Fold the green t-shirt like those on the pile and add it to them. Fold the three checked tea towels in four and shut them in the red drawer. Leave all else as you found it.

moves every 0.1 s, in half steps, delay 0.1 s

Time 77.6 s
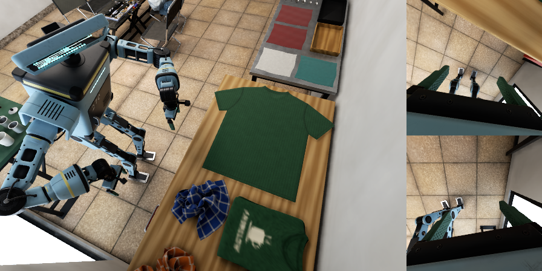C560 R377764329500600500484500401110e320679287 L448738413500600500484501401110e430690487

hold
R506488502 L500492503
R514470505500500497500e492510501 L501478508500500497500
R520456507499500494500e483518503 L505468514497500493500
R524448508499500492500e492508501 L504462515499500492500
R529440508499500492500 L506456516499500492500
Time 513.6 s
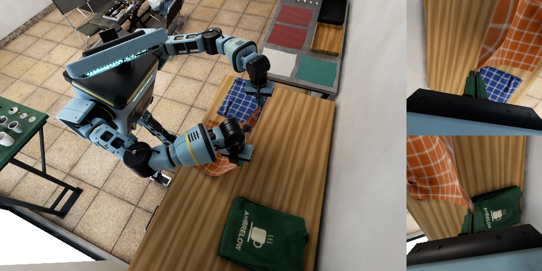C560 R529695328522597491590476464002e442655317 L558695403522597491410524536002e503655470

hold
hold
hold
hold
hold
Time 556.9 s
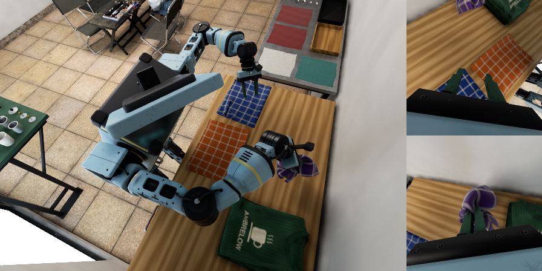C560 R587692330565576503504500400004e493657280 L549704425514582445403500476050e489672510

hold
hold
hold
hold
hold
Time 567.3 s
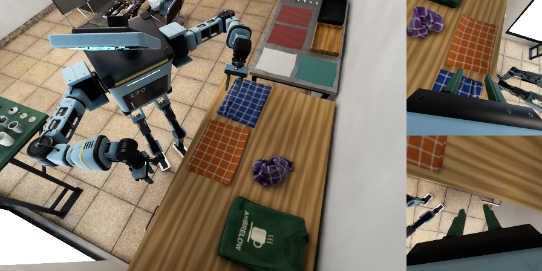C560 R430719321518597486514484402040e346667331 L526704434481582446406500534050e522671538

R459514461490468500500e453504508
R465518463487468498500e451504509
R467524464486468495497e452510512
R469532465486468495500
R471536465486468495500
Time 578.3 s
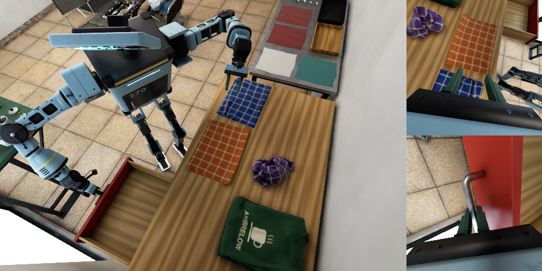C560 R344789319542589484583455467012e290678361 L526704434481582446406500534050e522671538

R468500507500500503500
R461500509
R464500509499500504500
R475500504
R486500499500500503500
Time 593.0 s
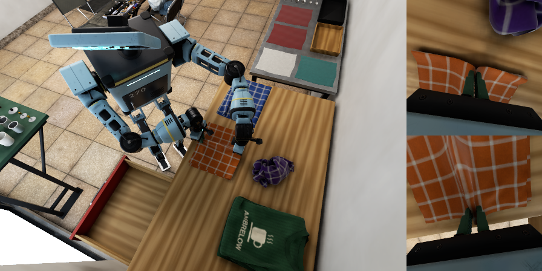C560 R486752388513599495463500407012e409704360 L535753370500600500463500407004e529683445

R500450500 L500450500e505474504
R500448500 L500448500e505474504
R500450500 L497448500
R500448500 L497448500
R497450500 L499450502
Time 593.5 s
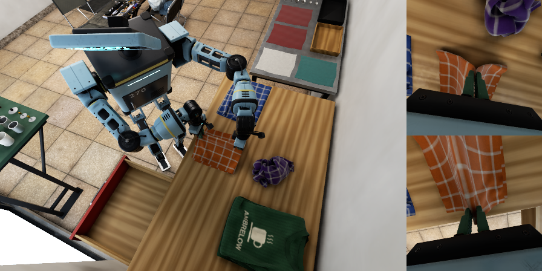C560 R486738388513599495463500407012e410697358 L535739370500600500463500407004e530675447

R496452502 L496452502
R496454502e504470495 L494452501
R494456501e503460490 L495456504
R494460501e501456488 L495460504
R493466503e501466491 L493464503
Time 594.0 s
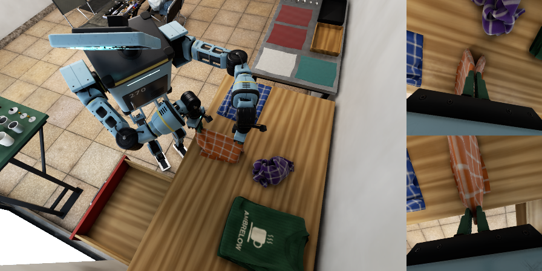C560 R485724388513599495463500407012e412689356 L534725371500600500463500407004e531669448

R496466502e502470494 L494466501
R496474502e501474496 L494474501
R497484500 L497484500
hold
hold
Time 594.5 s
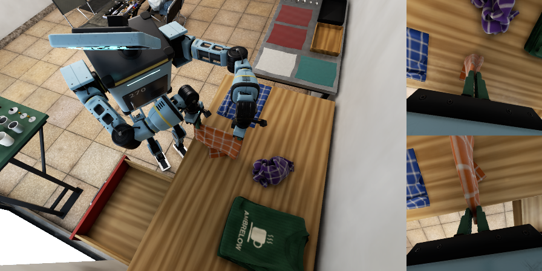C560 R483716389513599495463500407012e412681354 L533717371500600500463500407004e531665448

hold
hold
hold
hold
hold
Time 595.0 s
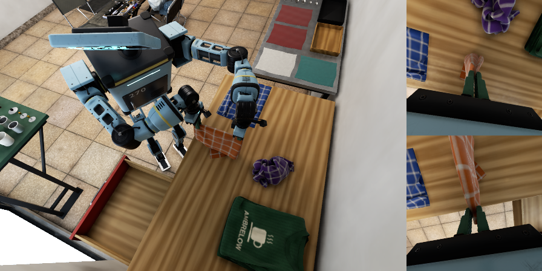C560 R483717389513599495463500407012e412681354 L533717371500600500463500407004e531665448

hold
hold
hold
hold
hold
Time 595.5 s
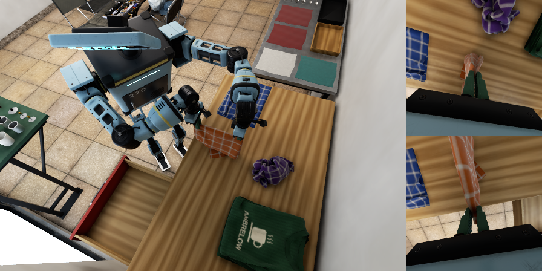C560 R483717389513599495463500407012e412681354 L533717371500600500463500407004e531665448

hold
hold
hold
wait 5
R498500499 L497500498 B501500501
R494500495 L492500494 B501502503
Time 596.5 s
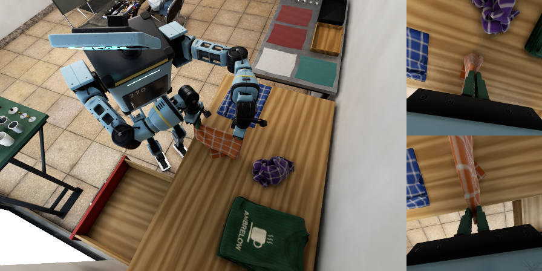C560 R483717389513599495463500407012e412681354 L533717371500600500463500407004e531665448

R489500492500502500500 L488500489500502500500 B501503504
R484500491 L483500486 B502505506
R477500488500502500500 L476500482499504502500 B503506508
R472502485500504500500 L471500479 B504507510
R468502482500506503500 L467500474500504500500 B504509512
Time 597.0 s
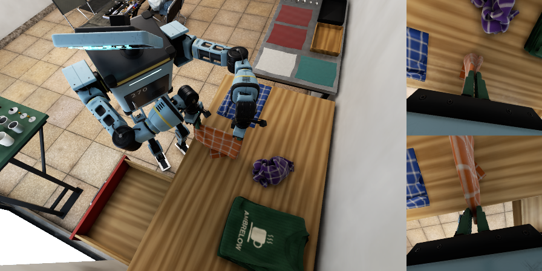C560 R483716388514599495463500407012e413682352 L533717371500600500463500407004e531665448

R465500480500506503500 L462500470500506500500 B504510513
R462500480500506500500 L458500470500506500500e480496466 B505511515
R459500478500506500500 L453500466500506500500e477492466 B506512516
R455500473500506500500 L450500464500506500500 B506513517
R454500472500506500500 L449500461500506500500 B506513518
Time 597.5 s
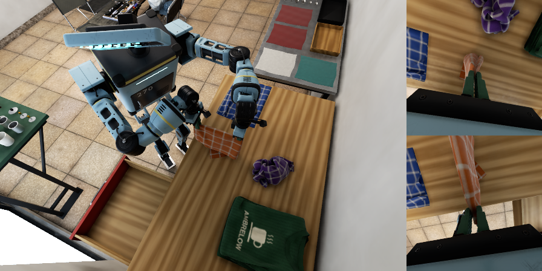C560 R483717388513599495463500407012e417684347 L533717371500600500463500407004e533665448

R450500474499508502500 L445500460500508500500 B506514519
R448498473499508502500 L442500458500508500500 B506514519
R447500471502508501500 L443500459500508500500 B507514519
R447502471502508501500e451502469 L442500458499508502500 B507515520
R448500470500508500500 L443500456499508502500e464494457 B507515520
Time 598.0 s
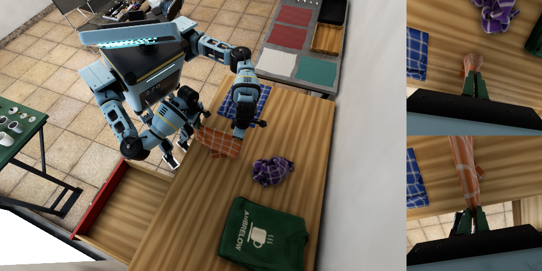C560 R483716388513599495463500407012e421687342 L533717370500600500463500407004e534665447

R449500471499508502500 L445500460500508500500 B506515520
R450500474500508500500 L445498460498506499500 B506514519
R452500475500506500500 L445500460498506499500 B506514518
R453500473500506500500 L449500461500508500500 B506513517
R457500474500506503500 L453502466500506500500 B506512517
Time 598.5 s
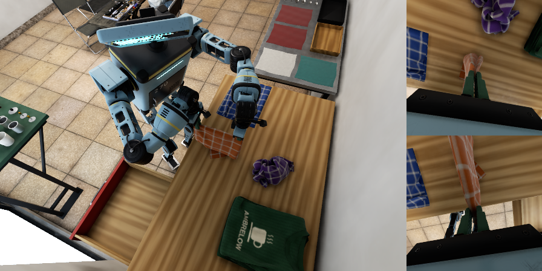C560 R483717388513599495463500407012e425687339 L533717370500600500464500407004e534665448

R460500476500506503500 L456500468500506500500 B505511516
R464500479500506500500 L458500470500506500500 B505510514
R467500484500506500500 L463500473500504500500 B504509512
R472500485500504500500 L469500475500504500500 B504508511
R476500485500504500500 L474500481500504500500 B503507509
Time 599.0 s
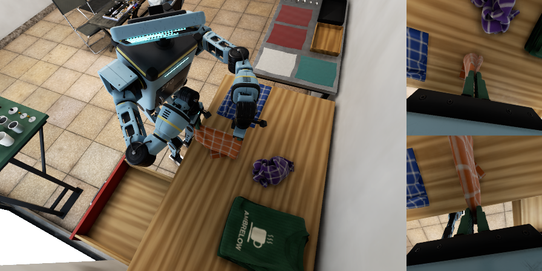C560 R483717388513599495463500407012e428688337 L533717370500600500464500407004e532665447

R481500489 L481500486 B503506507
R486500492 L484500488500502500500 B502504506
R491500496 L489500492 B501503504
R495500496500502500500
hold
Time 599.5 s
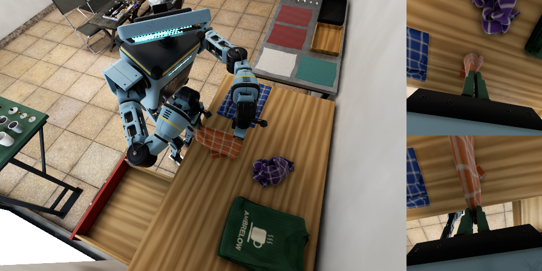C560 R484717388513599495464500407012e429688336 L533717371500600500464500407004e530666448

hold
R500500500
hold
hold
R503506510497500500500e512490501 L503506510497500500500
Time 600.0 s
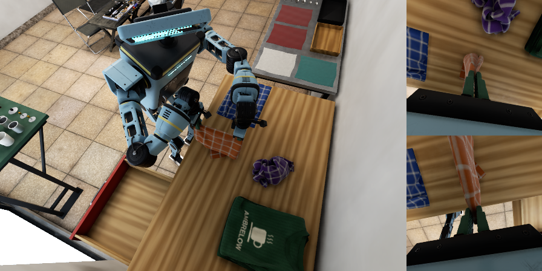C560 R484717388513599495463500407012e429688336 L533717371500600500464500407004e530666448

R508514520494500501500e525478503 L509514519494500501500
R513518527493500503500e534474507 L514520525492500504500
R515520528492500504500e539474511 L515522528492500504500
R513524529492500504500e544476517 L515526528492500504500
R514526532490498503500e549476521 L516528529491500506500
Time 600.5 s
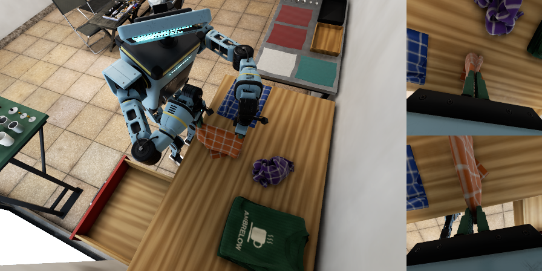C560 R486720393511599490463494407012e436682338 L536721376498600495464495407004e539668455

R517528534490498503500e554476524 L519528531489500505500
R520530534489500505500e559474531 L521532532486500505500
R523534534486500505500e561468534 L523534534486500505500
R524534532486500505500e563478546 L525534533486500505500
R524536532486500505500e559498548 L525534533486500505500
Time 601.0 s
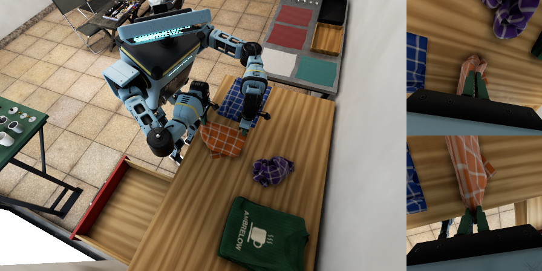C560 R491729402507598479464483408012e452675346 L541730385494599484464483408004e551675470

R524538535488500503500e559498552 L525540533485500507500
R524538535488500503500e556488553 L525538533486500505500
R523538534489500505500e549500552 L525538533489500505500
R524538532489500505500e543516550 L524538532489500505500
R522540531490500503500e539522552 L522540531489500505500
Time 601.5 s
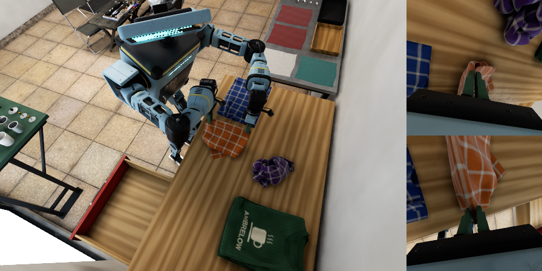C560 R498739412502595467465470411012e467674360 L548740394489596473465471411004e558683486

R521538532490498503500 L522540531490498503500
R521536530492498501500 L522536528490500503500
R517538527493500503500 L520538527492500504500
R516536526496500502500 L517536524493500503500
R514532525496500502500 L515532523
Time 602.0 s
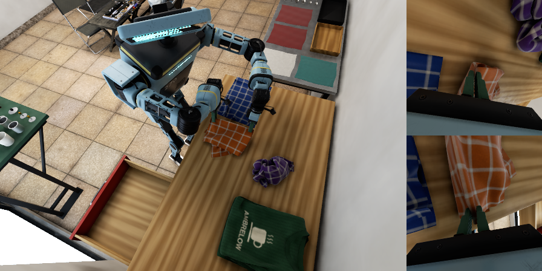C560 R504750420499591459466461414012e476680374 L553751402485592464466461414004e560691498

R511530523 L512530521497500500500
R510526520497500500500 L512526518496500502500
R508522516497498500500 L509524514496498502500
R506512509 L507512507
R500504503500500500500 L502504504
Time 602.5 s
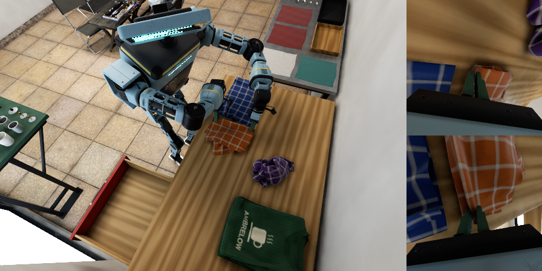C560 R507758426498590456467458416012e480686382 L557759408484591461467458416004e560695505

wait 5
R499500502
hold
hold
hold
R499500502 L502500501500500500510
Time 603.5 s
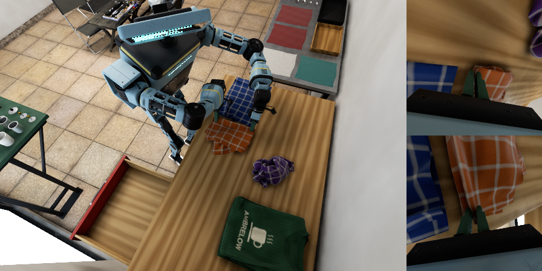C560 R507759426498590456467458416012e480686383 L557759408484591461467458415004e560696505

R500500503500500500512 L503500502500500500516
R501500506 L502500504
R504498505500500500513 L501500506500500500507
R504492508 L503494510
R505484514500500500506 L505486514500500500507
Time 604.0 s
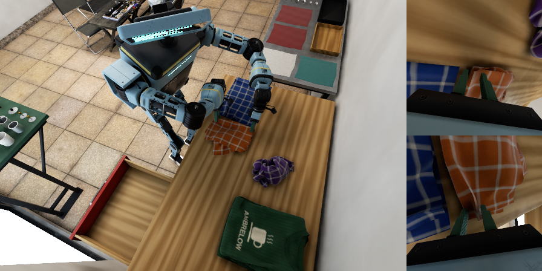C560 R508758427498590456467458416030e480686384 L557759409484591461467458415027e560696506

R506482516 L507480515
R506482512500500500503 L505482514500502500500
R503478500503494500500 L503482510501506498500e505482506
R501472488507488497503 L503482507504512495506
R501466478510486497500e488468459 L504478505506516492500
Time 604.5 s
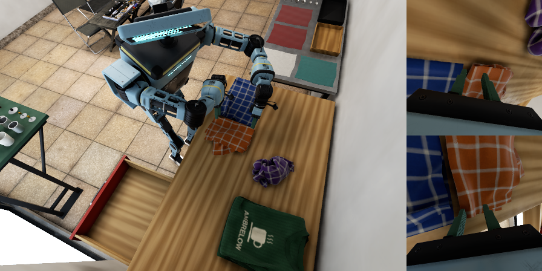C560 R509753429500591457469459414042e481684385 L559754413484591462464459416040e561693509

R500464476511484498504 L501478506507518493503
R502464477511482498500 L504476505507518493500
R503466475511480498504 L504478505507520493505
R504470471514480498500 L504476505509522491500
R503474465514478498500 L501478506510522490503
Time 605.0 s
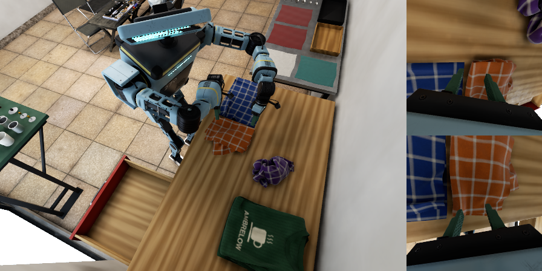C560 R509743423509594468484470406050e476676372 L560748414485594471447467422048e562688507

R505480462510474500500 L500480503507524490500
R509482457507472500504 L500484503504526491500
R511484454507472500500 L502484501503528490500
R512484449509470501500 L500484500503528490504
R515486445509470501500 L498484499501530491500
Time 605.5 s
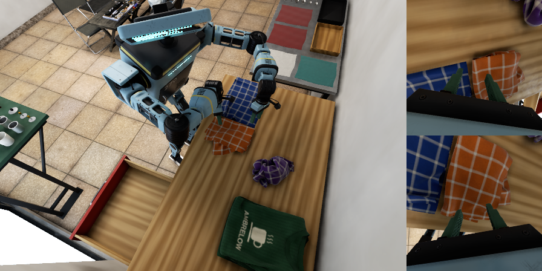C560 R511737411516597481509479403054e465672358 L560743415488597479426477436055e562684503

R518486444507470500503 L497486498501530491500
R521488446507468500500e455488463 L500488497500530490500e500484490
R523490448509468501500 L500490497501530488504
R525492449509468501500 L500492497501530488500
R525496452508468499503 L498494496501532491500
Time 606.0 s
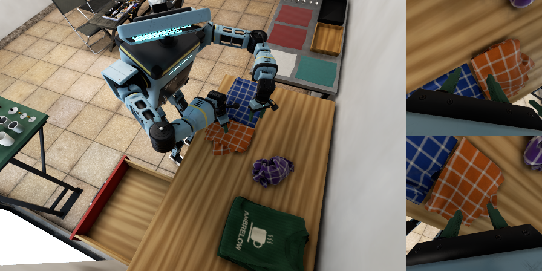C560 R517734396519598494538487408057e453670347 L560739414492598483409486461059e562680501

R526496460507468500500 L498496496501530491500
R526498464506468502500 L498498496499530492500
R528502468506468502500 L500500497497530493500
R529504469504468501500 L499500494496530495500
R531504471504468501500 L497500493495530496500
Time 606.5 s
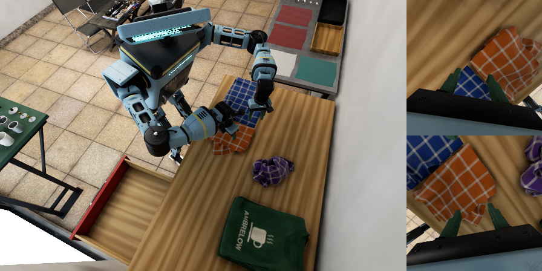C560 R524734385518598506564493424060e448672343 L559738413495599484401493489059e562679499

R530504472503470502500 L498500496495528496500
R530508475503472502500 L498500496498526496500e501494498
R530510479503474502500e522504514 L499500494498526496500
R530508479503476502500 L499500494497524498500
R530506482502476501500 L499498494495522496500
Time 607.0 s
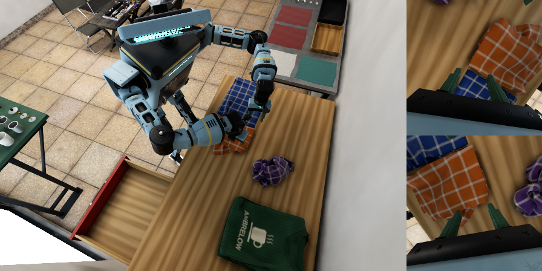C560 R533735378513598515583498444060e452675346 L559739412493598482401496516059e562679498

R528510485502478501500 L498500496498522496500
R528510488503480500500 L498500496498520496500
R525510489502482501500 L496500495497518498500
R521508491502484501500 L498500496498514499500
R514504495 L500500497498508499500
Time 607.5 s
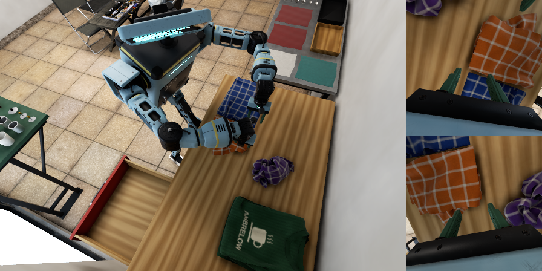C560 R540738374508598519592500461060e459677352 L558738410493598481406500535059e562680498

R504502498500498500500
hold
hold
R505508506 L498510499499500502500
R511516513503500500497 L498520496
R514524518504500501500 L497528493498500503500
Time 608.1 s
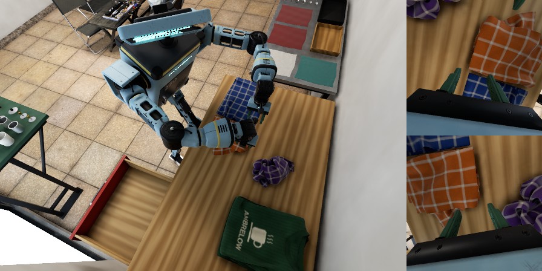C560 R542739374508598519593500463060e461678354 L558739410492598480407500537059e562680498

R516526519506500502500 L496530492496500505497
R518530520506500502500 L495534494496500505500
R514532518504500501500 L495538494496500505497e497516498
R511536515506500499500 L496540495496498505500
R509538509506502499497 L498538496496498505500
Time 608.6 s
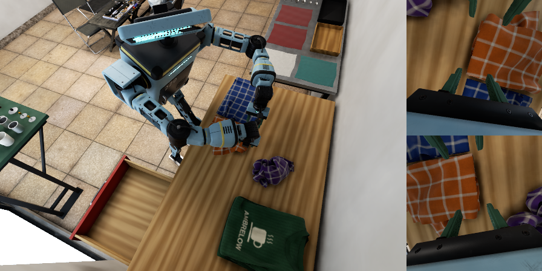C560 R546747380506597524593503464057e466684360 L557748408488597477407497537055e561686497

R504540505504500501497 L498538499
R502538501 L500538500
R500536500e505512511 L500536500
R500534500 L498534499
R498530499 L501528498
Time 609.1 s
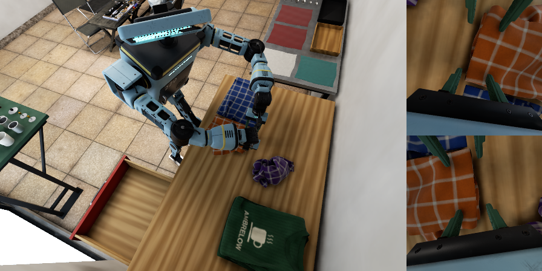C560 R547757381506596528593505464054e468690364 L556759408486596476407495536055e559691497

R498528499 L500526500
R501514498
L502504501
hold
hold
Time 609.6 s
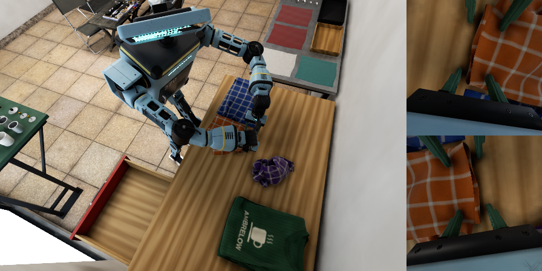C560 R547762381506596528593505464054e468692365 L556763408486596476407496536055e558694496

L500506500
L500508500
L502508501
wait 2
R500508500498500499495 L502510501500500500494
R500508500498500499490 L502510501500500500489
L500510500501502498500
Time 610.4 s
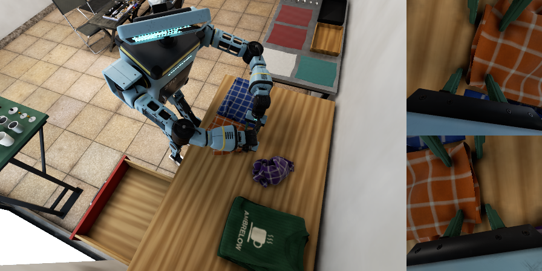C560 R546762381506596528593505464045e468692365 L556764408485596475407495536046e558694496

R504508498500500497494 L503510500500502497494
L503510500500500497500
R502510497498500499493 L504510501500500497492
hold
R502510497498500499494 L504512501501500498495
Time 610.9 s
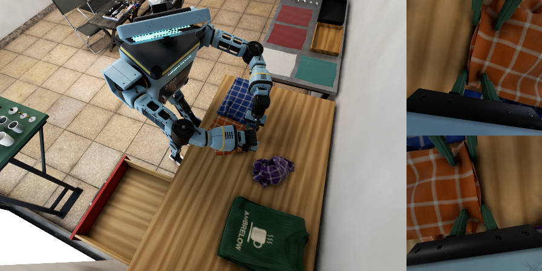C560 R546761381506596527593504464032e468692365 L556763408486596475407496537032e558694496

hold
R501510498500500497494 L504512501500500497493
hold
R502512497498500496494 L504512501500498497493
L504514501
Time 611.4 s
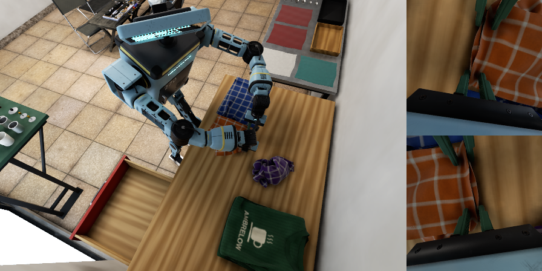C560 R546761381507596527593503464017e468692364 L556763408487596475407497537017e558694496

R502512497498500499493 L502514501502500497494
hold
R501512496498502499494 L502514501500500497494
hold
R499512494498500499500 L502516501
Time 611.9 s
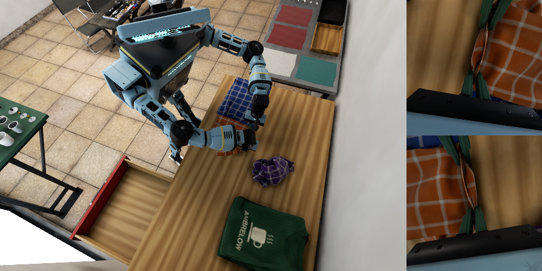C560 R547761381509596527593502463007e467692364 L556763407489596474407499536008e559694497

L502516501501502498500
R501514496498500499500
L502516501501500498500
R499514494498500499500
hold
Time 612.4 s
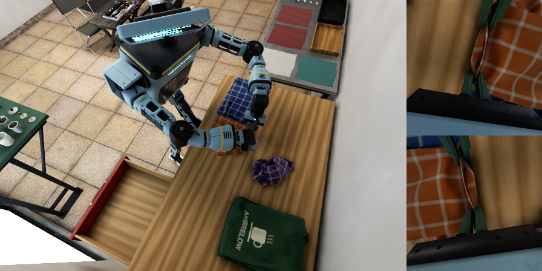C560 R547761381510596526593500463007e467692363 L556763407490596474407500537008e559694497

hold
R498502496 L500504503
R497490498 L498492503
R497474498 L496478502
R494462498 L493464503e506476505
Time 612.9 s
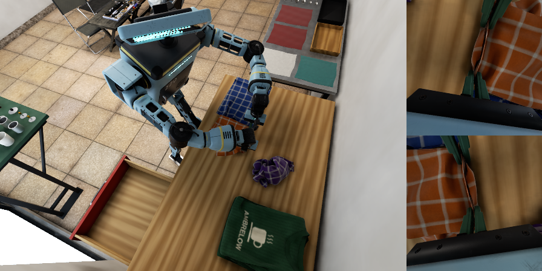C560 R546760381510596526593500463005e466691362 L556762408490596474407500536005e559693497

R493458500500500500495 L495458504
R494462501 L495462504
R497466500 L496466502
R496474502 L496472502
R497486500e499486494
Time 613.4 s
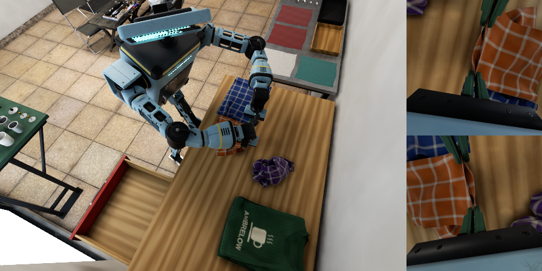C560 R545749381510596526593500463004e464686358 L555751408490596474407500536005e561688499

L499498502
L500500500
hold
hold
R502518497501500506500 L502516497504500505500
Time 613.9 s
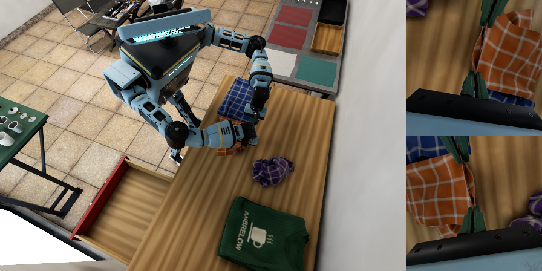C560 R545748381510596526593500463004e464684357 L554750408490596474407500537005e561687499

R505536494503500512500 L506532495505500511500
R507544493505500514500 L507540493505500514500
R507538493505500511510 L509534491503500512506
R505524494503500507507 L505520494503500507500
R504508498500500503515 L504506498502500501512
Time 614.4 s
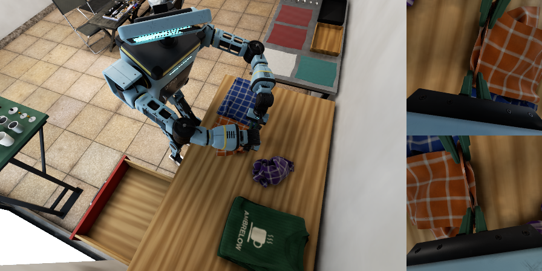C560 R546757380501595530593510464013e470689365 L556758407481596478407490536011e559692495

R504500501 L503500500
R506498499498500499510 L504500501500500500507
R505488496 L506488499
R502476494500500500507 L506474502500500500507e505480504
R502468494 L505468504
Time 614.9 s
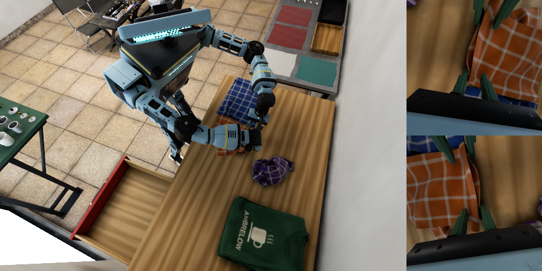C560 R548755379501596529593510464035e471689368 L557756406481596478407489536035e559691494

R502468494500502500500 L505470504
R499476494501504498500 L503478502498494499500
R495482494501508496500 L503482502497486498500
R491484491501510496500 L505484504497482498500
R490480490502510494503 L505484504496480495505
